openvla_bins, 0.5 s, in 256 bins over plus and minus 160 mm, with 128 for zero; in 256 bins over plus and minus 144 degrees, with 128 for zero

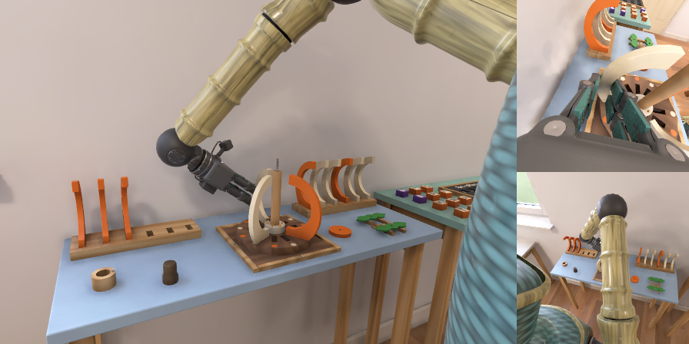R -23 56 826, 69 48 54, 44 31 -84, 22. Camera 348, 3 -97 -24

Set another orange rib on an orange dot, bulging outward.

128 128 128 128 128 128 88
